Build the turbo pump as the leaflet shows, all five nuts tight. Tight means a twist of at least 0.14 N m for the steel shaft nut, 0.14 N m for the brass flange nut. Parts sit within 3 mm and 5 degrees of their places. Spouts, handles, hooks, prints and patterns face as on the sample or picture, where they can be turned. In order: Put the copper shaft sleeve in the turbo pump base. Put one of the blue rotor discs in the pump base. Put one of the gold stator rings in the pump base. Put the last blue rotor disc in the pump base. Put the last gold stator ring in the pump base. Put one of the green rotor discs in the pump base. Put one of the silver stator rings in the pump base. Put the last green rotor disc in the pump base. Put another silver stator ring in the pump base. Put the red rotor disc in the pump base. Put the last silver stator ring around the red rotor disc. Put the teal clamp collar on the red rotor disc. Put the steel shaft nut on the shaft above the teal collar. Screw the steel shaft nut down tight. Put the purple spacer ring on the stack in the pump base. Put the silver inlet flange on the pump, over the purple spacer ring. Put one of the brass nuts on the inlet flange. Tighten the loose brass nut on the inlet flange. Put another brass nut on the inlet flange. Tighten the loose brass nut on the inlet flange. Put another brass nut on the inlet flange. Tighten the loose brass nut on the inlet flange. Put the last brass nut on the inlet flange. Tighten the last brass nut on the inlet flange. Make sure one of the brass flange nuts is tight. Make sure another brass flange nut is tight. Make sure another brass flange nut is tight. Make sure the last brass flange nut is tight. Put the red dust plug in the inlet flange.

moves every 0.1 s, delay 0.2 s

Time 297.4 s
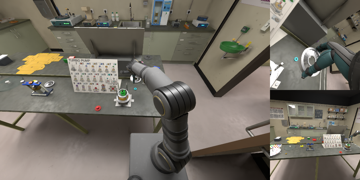C550 R501616384501600503520497598080t514489603i517582605m503583605e528550287 E500550

R448490462500490500500t499523504
R462501471500493500500
R476512482500496500500
R490515493
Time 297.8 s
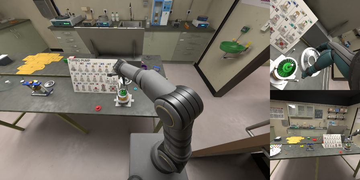C550 R483610371501600503507497600080t513489603i517582605m503583605e528548281 E500550

R497510498
hold
hold
Rt499522504i499480501m502494501
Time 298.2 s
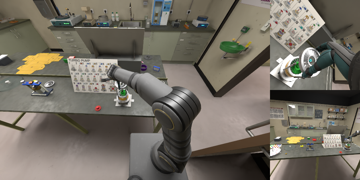C550 R476614366501600503504497600080t513489603i517582605m503583605e527548280 E500550

hold
hold
hold
R502503502
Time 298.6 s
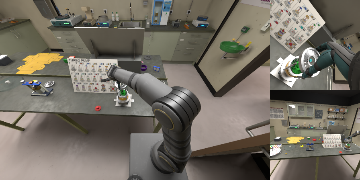C550 R476614366501600503504497600081t512489603i517582605m504582606e527548280 E500550

R503508504
R503512504
R502512503t501522504m500495500
R502513501
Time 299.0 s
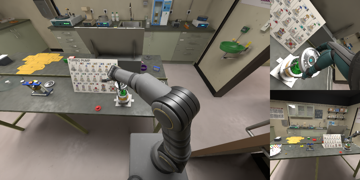C550 R477615367501600503504497600081t512489603i517582605m504582606e527548280 E500550

R501514500
R501517500
R501521500
R501527500
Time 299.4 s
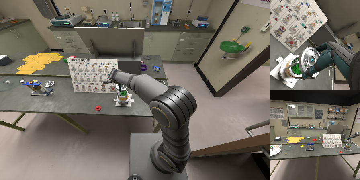C550 R477620367501600503504497600081t512489603i517582605m504582606e526549282 E500550

R502531500
R501533500
R501533500
R501527500
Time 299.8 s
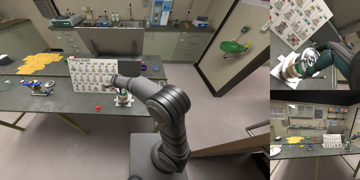C550 R477629367501600503504497600081t512489603i517581605m504582606e523550283 E500550

R501520500
R501510500
hold
Rt502521504m500495500
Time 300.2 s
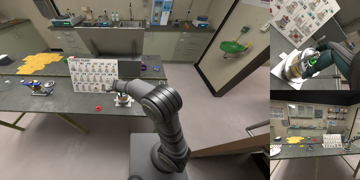C550 R477638367501600503504497600081t512489603i517581605m504582606e520552286 E500550

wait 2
R501501501t501511503i500491501m500498500
Rt499500500i500501500m501500500
Rt500499500m500501500
Rt500499499i500502500m500502500
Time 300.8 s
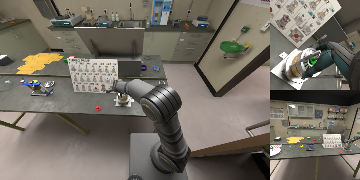C550 R477639367501600502504498600081t513488603i517581605m503582605e520552286 E500550

R501500500t500499499i500502500m500503500
Rt500498498i500503500m500503500
Rt500494496i500509497m500510497
Rt500496498i500509497m500509498
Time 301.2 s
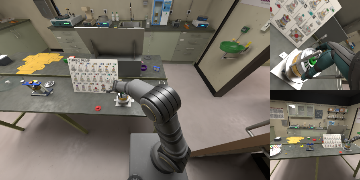C550 R477639367501600503504497600081t513486601i518584605m504584605e519552286 E500550

Rt500499500
Rt502503502
hold
hold
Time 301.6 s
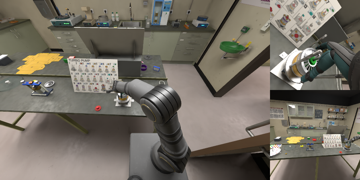C550 R477639367501600503504497600081t513481599i518593602m503593603e519552286 E500550

Rt499501500
hold
hold
hold
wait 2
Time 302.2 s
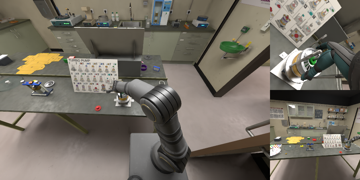C550 R477639367501600503504497600081t513485601i518594602m503594603e520552286 E500550

R501493500
R501480500
R501464501
R501448501501499500500
R503438502
R506434503501498500500
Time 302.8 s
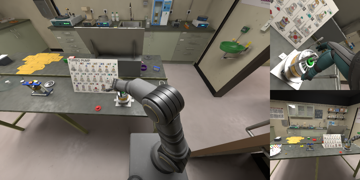C550 R477634367501600503504497600081t513485601i518594602m503594603e521551285 E500550

R517446509501495500500
R533468518501489501500
R543489523501485501500
R544500523501485500500
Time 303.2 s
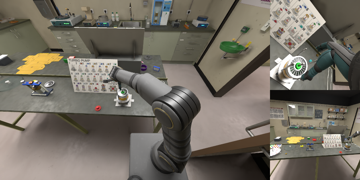C550 R478614368500600504502496600081t513485601i518594602m503594603e528548280 E500550

R533502517501489500500
R519501509501494500500
hold
hold
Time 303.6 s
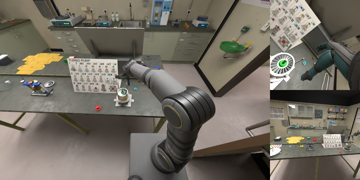C550 R491611375499600505486495599081t513485601i518594602m504594603e533546279 E500550

hold
hold
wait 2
R501500501 B500504500
B500510500
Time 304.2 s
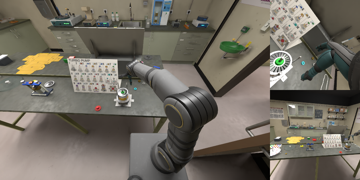C550 R493611376499600506484494599081t513485601i518594602m504594603e534546279 E500550

B500516500
B500521500
B500527500
B500532500
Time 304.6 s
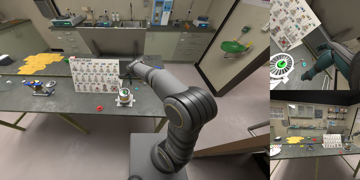C550 R493612376499600506484494599081t513485601i518594602m504594603e534546279 E500550

B500537500
B501542500
B501547500
B500551500
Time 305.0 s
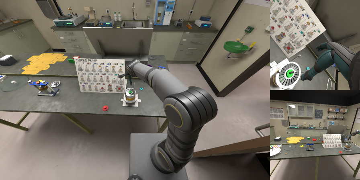C550 R493612376499600506484494599081t513485601i518594602m504594603e535546279 E500550

B500555499
B500559499
B501563500
B500566500
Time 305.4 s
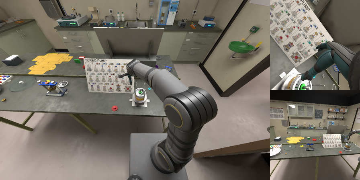C550 R493611376499600506484494599081t513485601i518594602m504594603e536546280 E500550

R500500500 B501569500
B500572500
B501574500
B500576499
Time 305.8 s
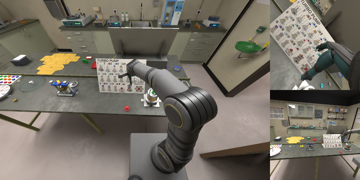C550 R493612376499600506484494599081t513485601i518594602m504594603e537546279 E500550

B501578499
B500580500
B501581500
B500581500
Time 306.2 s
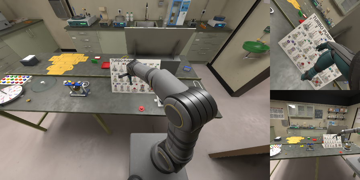C550 R493612376499600506484494599081t513485601i518594602m504594603e537546279 E500550

B501581500
B500581500
B501580499
B500579499
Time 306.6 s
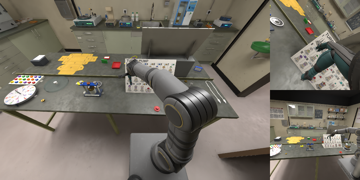C550 R493612376499600506484494599081t513485601i518594602m504594603e538546279 E500550

B501578500
B500577500
B501574500
B500571499
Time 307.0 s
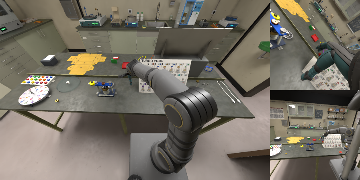C550 R493612376499600506484494599081t513485601i518594602m504594603e538546279 E500550

B501568500
B500566500
B500562500
B500559499
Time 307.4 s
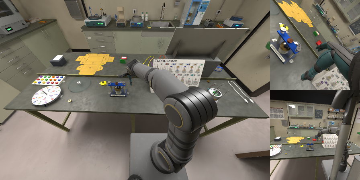C550 R493612376499600506484494599081t513485601i518594602m504594603e537546279 E500550

B501554500
B501550500
B500545500
B500541500
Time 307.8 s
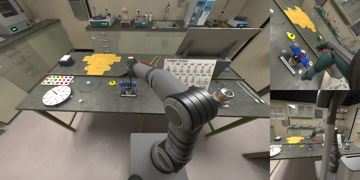C550 R493612376499600506484494599081t513485601i518594602m504594603e537546279 E500550

B500536500
B500531500
B500525500
B500520500
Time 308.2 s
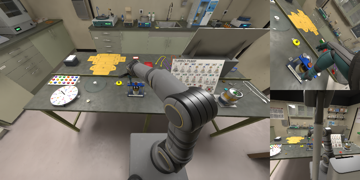C550 R493612376499600506484494599081t513485601i518594602m504594603e536546279 E500550

B500514500
B500509500
hold
B500504500
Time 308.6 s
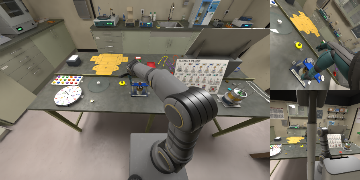C550 R493612376499600506484494599081t513485601i518594602m504594603e535546279 E500550

B500507499
B500513499
B501519500
B501525501
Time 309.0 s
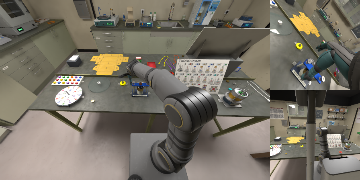C550 R493612376499600506484494599081t513485601i518594602m504594603e534546279 E500550

B500530500
B500534500
B500539500
B500544500
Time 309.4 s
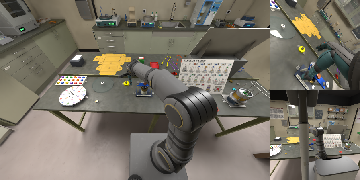C550 R493612376499600506484494599081t513485601i518594602m504594603e535546279 E500550

B500549499
B500553500
B501558500
B501561500
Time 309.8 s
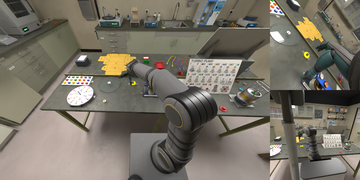C550 R493612376499600506484494599081t513485601i518594602m504594603e536546279 E500550

B501565500
B500568500
B500571500
B500573499
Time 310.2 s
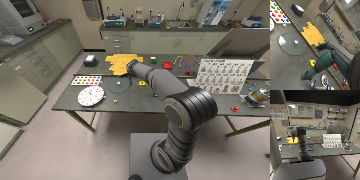C550 R493612376499600506484494599081t513485601i518594602m504594603e537546279 E500550

B500575500
B501577500
B501579500
B501580499
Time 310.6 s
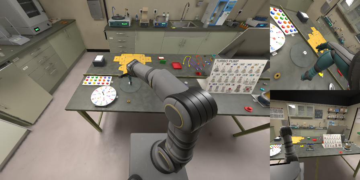C550 R493612376499600506484494599081t513485601i518594602m504594603e537546279 E500550

B500581500
B500581500
B500581500
B501581499
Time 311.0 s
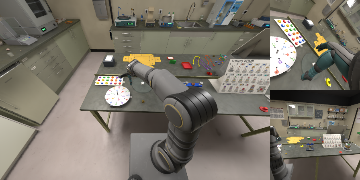C550 R493612376499600506484494599081t513485601i518594602m504594603e538546279 E500550

B501580500
B501579500
B500577500
B500576499
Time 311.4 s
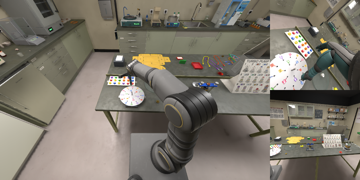C550 R493612376499600506484494599081t513485601i518594602m504594603e538546279 E500550

B500573500
B501571500
B501568500
B500565500
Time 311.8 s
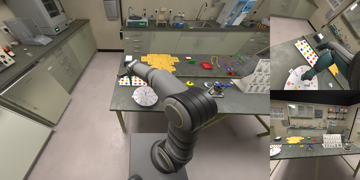C550 R493612376499600506484494599081t513485601i518594602m504594603e537546279 E500550

B500561500
B500557500
B501553499
B500549500
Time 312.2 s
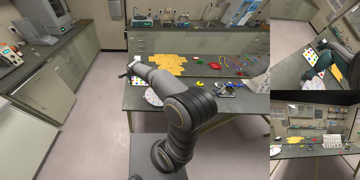C550 R493612376499600506484494599081t513485601i518594602m504594603e537546280 E500550

B500544500
B500539500
B501534500
B500529500
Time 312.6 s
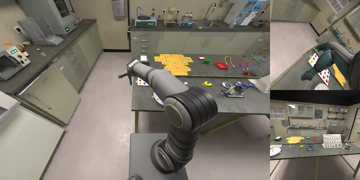C550 R493612376499600506484494599081t513485601i518594602m504594603e536546279 E500550

B500524500
B500519500
B500514500
B500508500
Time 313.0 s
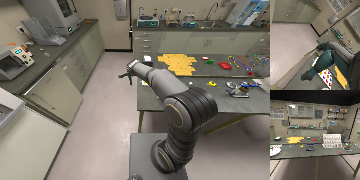C550 R493612376499600506484494599081t513485601i518594602m504594603e535546279 E500550

hold
hold
hold
hold
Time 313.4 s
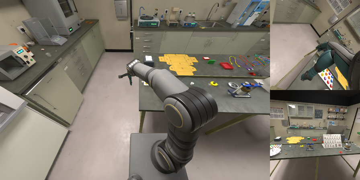C550 R493612376499600506484494599081t513485601i518594602m504594603e534546279 E500550

hold
B500502497
B500506492
B500512484
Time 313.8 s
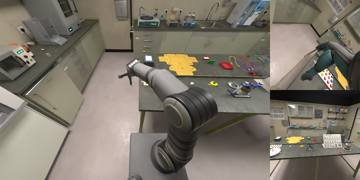C550 R493612376499600506484494599081t513485601i518594602m504594603e534546279 E500550

B500519477
B501525469
B501530462
B502535455
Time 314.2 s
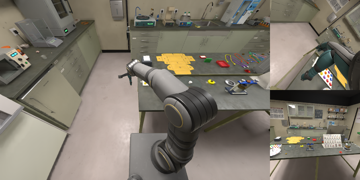C550 R493612376499600506484494599081t513485601i518594602m504594603e534546279 E500550

B502540449
B503545443
R500500501 B503549437
B504553432
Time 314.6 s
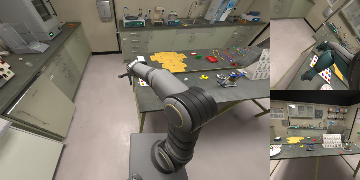C550 R493612376499600506484494599081t513485601i518594602m504594603e535546279 E500550

B504557427
B505560423
B505563419
B505566415
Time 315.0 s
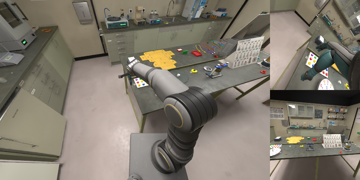C550 R493612376499600506484494599081t513485601i518594602m504594603e536546279 E500550

B505568412
B506569411
B507570410
B507571409
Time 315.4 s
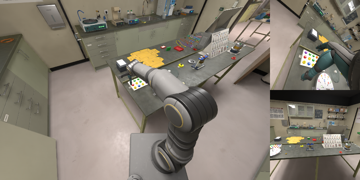C550 R493611376499600506484494599081t513485601i518594602m504594603e536546280 E500550

B506571408
B506571409
B506570410
B506569412
